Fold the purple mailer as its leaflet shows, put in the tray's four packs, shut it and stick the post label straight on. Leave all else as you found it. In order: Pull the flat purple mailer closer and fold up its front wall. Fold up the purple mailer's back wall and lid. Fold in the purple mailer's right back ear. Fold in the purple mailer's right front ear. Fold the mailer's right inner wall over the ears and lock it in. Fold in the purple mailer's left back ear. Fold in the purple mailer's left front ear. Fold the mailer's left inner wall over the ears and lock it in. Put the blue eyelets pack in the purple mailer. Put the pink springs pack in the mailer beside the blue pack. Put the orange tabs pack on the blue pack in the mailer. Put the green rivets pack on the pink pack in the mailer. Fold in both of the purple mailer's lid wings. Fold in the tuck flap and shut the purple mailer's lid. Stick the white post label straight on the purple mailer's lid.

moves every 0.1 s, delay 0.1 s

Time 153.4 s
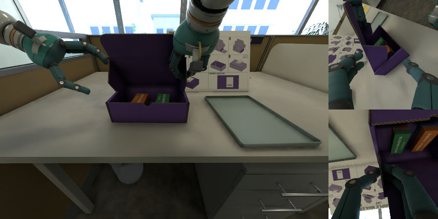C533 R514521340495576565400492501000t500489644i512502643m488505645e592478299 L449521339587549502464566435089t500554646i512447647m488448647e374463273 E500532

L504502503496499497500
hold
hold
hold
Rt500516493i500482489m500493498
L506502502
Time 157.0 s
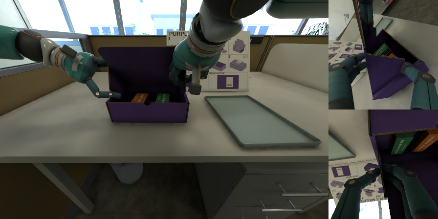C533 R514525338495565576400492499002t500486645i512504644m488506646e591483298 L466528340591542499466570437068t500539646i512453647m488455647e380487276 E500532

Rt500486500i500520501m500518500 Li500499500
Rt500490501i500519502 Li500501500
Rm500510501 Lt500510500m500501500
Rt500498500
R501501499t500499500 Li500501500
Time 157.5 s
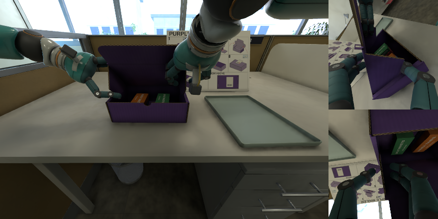C533 R514526338495565576400492500033t500474645i512524646m488524646e592483298 L466528340591542499466570437070t500540646i512452647m488454647e380487276 E500532

R503503495m500501500
R504501488
R503494479
R502489474
R502488473
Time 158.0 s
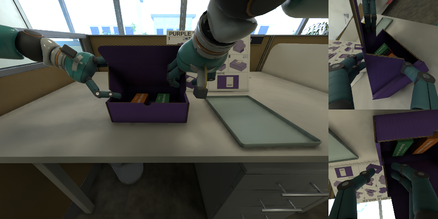C533 R516525333495565576400492499035t500473645i512526646m488526647e593483297 L466528340591543499466570437070t500540646i512452647m488454647e380487276 E500532

R512491479498501498500
R531496489495503495500e520487493
R542495498491504493500e531477488
R540487502487503493500
R526475506483502495500
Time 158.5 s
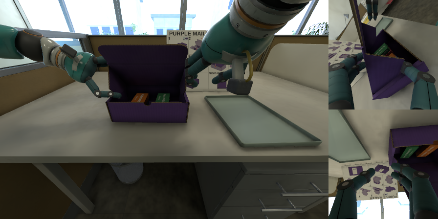C533 R528520323501571571400499503035t500473645i512526646m488526647e600478294 L466528340590543499466570437070t500540646i512452647m488454647e380487276 E500532

R507463510480500499500
R491455512478498502500
R482456512478498503500
R472467513481498503500
R461485513486499501500
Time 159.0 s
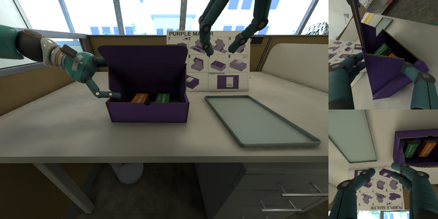C533 R531501327502591541400501502035t500473645i512526646m488526647e602461295 L466528340590543499466570437070t500540646i512452647m488454647e380487276 E500532

R454498513490500500500
R452503513492500500500
R452504513493500500500
R452505513493500500500e451497511
R454506509494500500500
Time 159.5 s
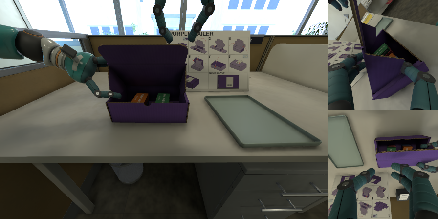C533 R507498334501598521400500501035t500473645i512526646m488526647e576459305 L466528340590543499466570437070t500540646i512452647m488454647e380487276 E500532

R455507502496500501500
R462508497498500501500
R472507494499500500500
R483505494
R493503497
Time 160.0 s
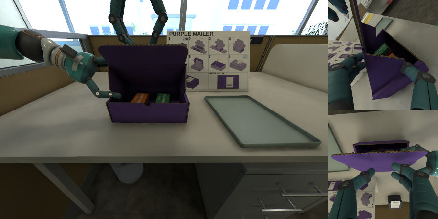C533 R485501334501599514400500501035t500473645i512526646m488526647e555459307 L466529340591543499466570437070t500540646i512452647m488454647e380487276 E500532

hold
hold
hold
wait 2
R500500502
hold
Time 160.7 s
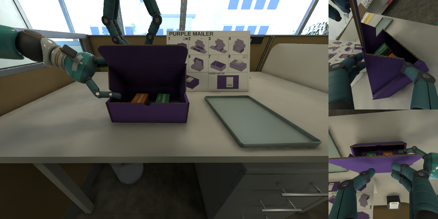C533 R483502333500599514400500501035t500473645i512526646m488526647e553460307 L466529340591543499466570437070t500540646i512452647m488454647e380487276 E500532

hold
hold
R499504496
R500509491
R500512488502500500500
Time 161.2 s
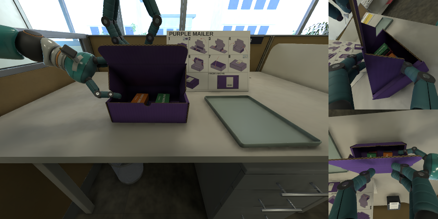C533 R483503332500599514400500501035t500473645i512526646m488526647e554460307 L466529340591543499466570437070t500540646i512452647m488454647e380487276 E500532

R500513487504500500500
R500516487505500500500i500500501 Lt500506500i500504500m500501500
R500519487507499500500
R500523487508499499500 Lt500507500m500501500
R500526487509500499500 Lt500509499
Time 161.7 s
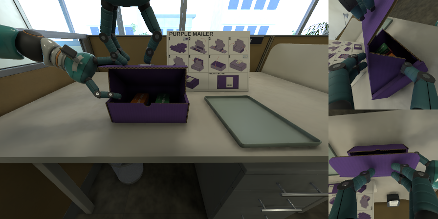C533 R483510326499597525400499501035t500473645i512525646m488526647e557464308 L466529340590543499466570437067t500539646i512454647m488455647e380487276 E500532

R499528489510500499500 Lt500511499
R499528492509500499500i500501501e498510500 Lt500512499
R500527499508500499500m500502501 Lt500513499i500502499
R500522507508500499500i500500499 Li500503499
R500516511508500499500i500500499m500504502 Lt500514500
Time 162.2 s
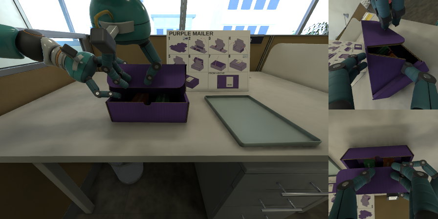C533 R483522323500591542400499501035t500473645i512526647m488524645e557469308 L466528340590543499466570437068t500540645i512455646m488455647e380487276 E500532

R501512514508500499500 Lt500514500i500503500
R500508515507500500500m500504502 Lt500515499
R500506515507500500500m500504502 Lt500515499
R500506515512501499500 Lt500515499
R500506515516501499500m500505501 Lt500515499i500504501
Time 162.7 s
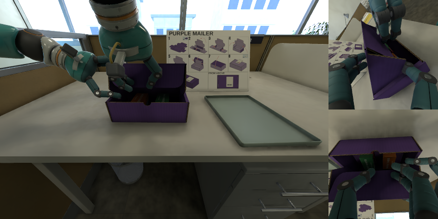C533 R483526329500583555400500501036t500473645i512526646m488525647e556471307 L466528340590543499466570437070t500543645i512455646m488455647e380487276 E500532

R500503512514500500500m500504501 Lt500515499
R500502509510500500500 L498510498t500516499
R499500502500500500500
R499499495490500500500
R500497489484501500500 Lt500515499i500504500
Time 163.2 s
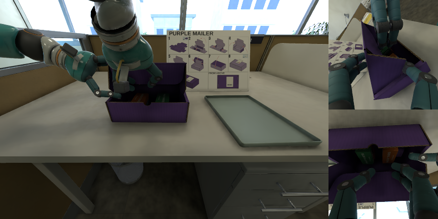C533 R483527332500575566400500501036t500473645i512526646m488527647e555472307 L466528340591542499467570437072t500544646i512455647m488455647e380487276 E500532

R500495485483501500500m500502500 Lt500515498
R499493485485500500500m500501500
R499492486489500500500 Lt500515498i500504500
R499490488491500500500e500492500
R499489492493500500500m500500499 Li500504500
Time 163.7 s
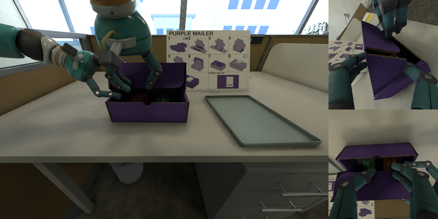C533 R483524324500589545400500501037t500473645i512526646m488528647e556471307 L466528341591542499467570437072t500545645i512456647m488455647e380487276 E500532

R500493497496500500500m500499499
R500499499498500500500 Li500504500
Rm500498500
hold
Rm500498500 L497509497t500516498i500503500m500499500
L498501497503502501500
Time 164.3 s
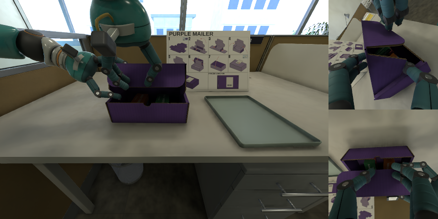C533 R483521322500592540400500501037t500473645i512526646m488527647e557469307 L466528340591542499467570437072t500545645i512456647m488455647e380487276 E500532

Rm500498500 L498492498505503503500i500502500
L493490498506503506500
Rm500498500 L488492498506503509500t500506499i500499500
L485497497508505515500t500500501i500498500
L485500499511508518500t500497501i500501500m500501500
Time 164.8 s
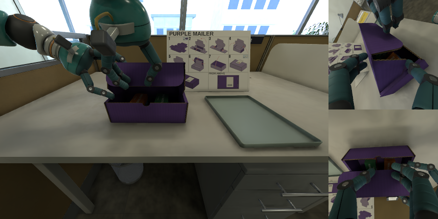C533 R483521322500592540400500501036t500473645i512526646m488526646e557469307 L464524339586550499458571444085t500558644i512458647m488455647e378482275 E500532

L492502510516511517500t500489501i500506500m500504500
L499507522519514515500t500485501i500510500m500507500
L503510530520516514500t500482499i500515499m500511499e520496523
Rm500501500 L505511530519516512500t500490500m500507500
L505515526514512509500t500496500i500509500
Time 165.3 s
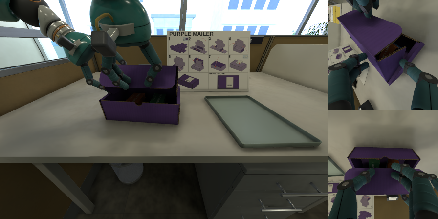C533 R483521322500592540400500501035t500473645i512526646m488525646e557469307 L460526347568573503429567478066t500543646i512458646m488461646e383475282 E500532

L504519521508507506500t500498500i500509500m500504500
L502517513504503503500t500498501i500509500m500505500
L501514505t500503502i500509500m500503500
Lt500507502i500508500m500501500
Lt500509502m500499500
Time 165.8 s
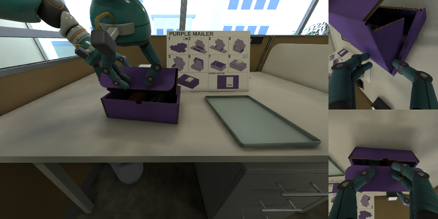C533 R483521322500592540400500501036t500473645i512526646m488526646e557469308 L461530356562579506422562496045t500528643i512462647m488468646e389476288 E500532

Lt500511502i500507499m500498500
L501507502
L499505505500502500500
L493505513500508500500i500505500
L489506518500513500500t500511502
L492509512500510500500m500499500
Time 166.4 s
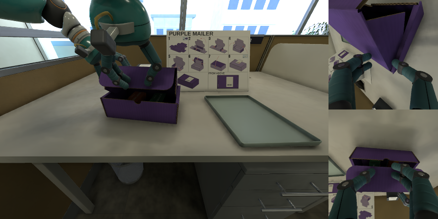C533 R483521322500592540400500501036t500473645i512526646m488526646e557469308 L459529360562579501421562502045t500528643i512466647m488466646e392477290 E500532

L498512503t500508502i500506500m500503500
hold
hold
hold
hold
L500508500
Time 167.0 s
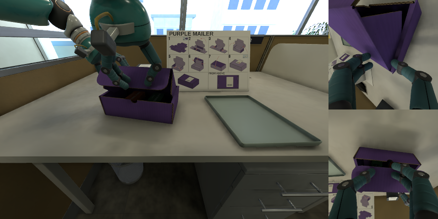C533 R483521322500592540400500501036t500473645i512526646m488526646e557469308 L458530362562578498422562507042t500526643i512464647m488469646e397478293 E500532

L499505502
L496505509499504500500
L494506513500507500500
L497508508t500519502i500490499m500486500
L501507501t500506501i500493499m500493500
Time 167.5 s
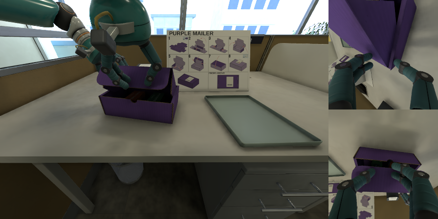C533 R483521322500592540400500501036t500473645i512526646m488526646e557469307 L456531365562579494422562511049t500534645i512468647m488469646e402478296 E500532

Rt500499500 Lt500510500i500485499m500488500
Lt500505500i500488499
hold
Li500498500
R496501502500502500500 Li500502501
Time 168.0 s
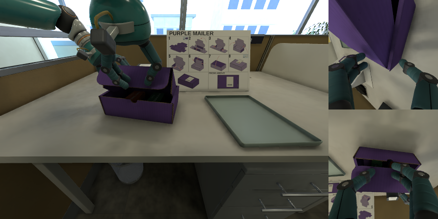C533 R483521322500592540400500501036t500473645i512526646m488526646e557469307 L456532365561579494422562511074t500545645i512452646m488456647e403479296 E500532

R476502510498511500500 L501501499i500503501m500499500
R456503517498518500500 L502501498
R465507515500514500500t500501500 L501502499
R487512510503506499500 L500502499
R501517509506501499500 L501502498
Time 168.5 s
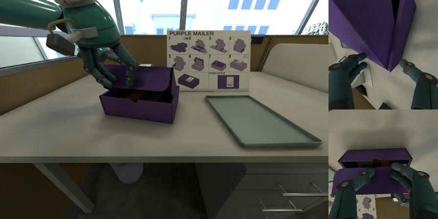C533 R470523328509592538402500521036t500473645i512526646m488525646e541470305 L457533364562579494422562511074t500546645i512454647m488455647e403479296 E500532

R503519508508499499500m500502501 L501503498
R502514506506499499500 L499504498
hold
Rm500502501 Li500502500
Li500503500
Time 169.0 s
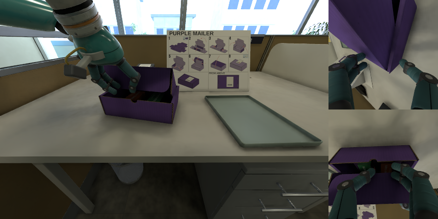C533 R471529330510588546402500520036t500473645i512526646m488525646e539473305 L457533364562578494422562511074t500546645i512453647m488455647e402480295 E500532

Li500504500
R500501501500501500500 L500503498
R501502502 L500504497i500504500
R501505502 L499506496
R501507502 L499507496500502501500i500505500
R500507501498500501500 L499509495
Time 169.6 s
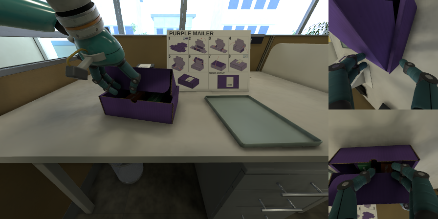C533 R471530331510588546402500521036t500473645i512526646m488526647e539473305 L457534363562578494423562511075t500546645i512452646m488455647e401480295 E500532

R499507499497500501500 L500510494500501501500i500507500e497500498
L499510494i500508501
R500501500499500500500 L500510496i500509501
L500509496
Rm500500499 Li500511501
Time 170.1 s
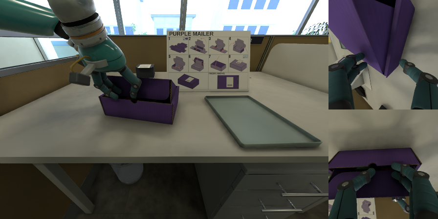C533 R471533331509590543402500521036t500473645i512526646m488527647e540475304 L456537362563578494423563511075t500546645i512451646m488455647e400481294 E500532

Li500512501
Li500513501
Li500513501
L500508496i500514501
Rm500499500 L500509494
L500510494i500515500
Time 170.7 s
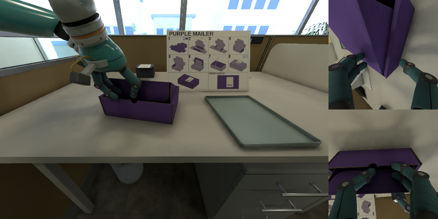C533 R471533331509590543402500521036t500473645i512526646m488527646e540475304 L456537362563577494423563511075t500546645i512451647m488455647e400481294 E500532

Rm500499500 L500510494
Li500517500
Rm500499500
R500499501 Li500518500
Li500519500
R500499500 Li500520499
R498495491 L500508495
R496490481 L500508494i500521499
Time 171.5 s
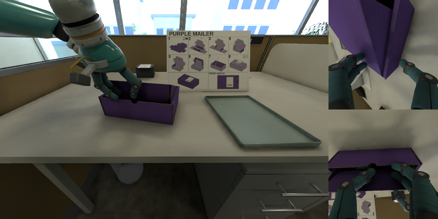C533 R471533330509590543402500521036t500473645i512526646m488526647e540475304 L456537361563577494424564510075t500546645i512451646m488455647e399482293 E500532

R498481481 Li500520499
R502475487e502485503 L498505497i500519499
R506475500e506483504 Li500514499
R511479513498501500500e512486504
R521489524489500502500 Li500511499
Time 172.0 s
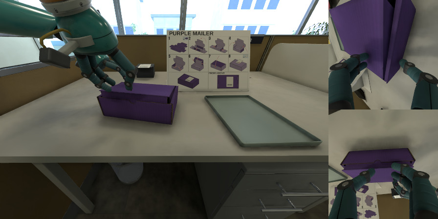C533 R471523324509590543402500521036t500473645i512526646m488526647e540470305 L457538359562578493423563511071t500546645i512460647m488455647e398482293 E500532

R530501530480500504500 Li500510500
R525513522479500505500 Li500509500
R510520510484500504500 L498505500i500508500
R502523503492500502500 L498506499i500507500
R500521501 L499507499i500506500
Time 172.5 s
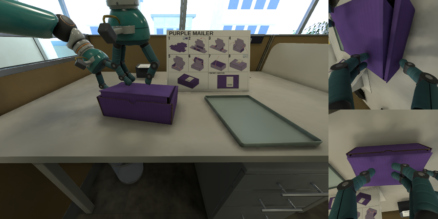C533 R482525334503599516402500521036t500473645i512526646m488526647e552472307 L456538359562578493423562512071t500546645i512460647m488455647e398482293 E500532

R500518500 L499507499i500506499
R499514500500500500500 L499507499i500505499
R500511500 L499506499i500504499
R500508500 L499505499i500503500
R500505500 Li500502500
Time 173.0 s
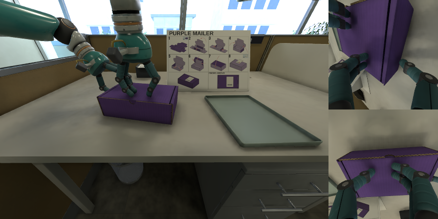C533 R482534334503599514402500521036t500473645i512526646m488526647e552477306 L456540359562578493423562512071t500546645i512459646m488455647e398483293 E500532

Ri500500501
Li500501500
hold
R501500500t500496500i500504501m500504500 L499499500t500496500i500503500m500504500
R504485499t500488500i500514501m500512500 L495484500500498501500t500488500i500501500m500512500
R508468498500499500500t500480500i500526500m500520500 L491467501500495503500t500488500m500512500
R521466495499497502500t500475500i500527499m500525500 L491463498501485506500t500488500i500499500m500512500
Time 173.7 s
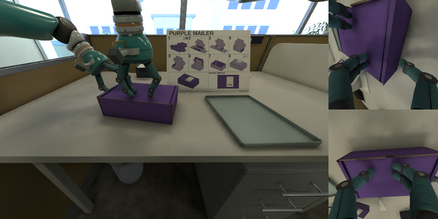C533 R483532334502599514402499521043t500469645i512529647m488529647e553477306 L455538359561579494422561511066t500542645i512459646m488459647e396481292 E500532

R535476492498495503500t500475500i500527499m500527500e542489500 L495472494502474509500t500488500m500512500e468468480
R543483490498494504500t500472500i500520500m500528500 L498480491504468509500t500499500i500502500m500501500
R545487489498494504500t500480501i500516501m500521500 L500484491505466507500t500493499i500510500m500505499
R544490489498495504500i500510500m500514499 L500488491505467503500t500495500i500507500m500505500
R542489491498495504500t500494499i500508499 L500487492507469500500t500495500i500512500m500505500
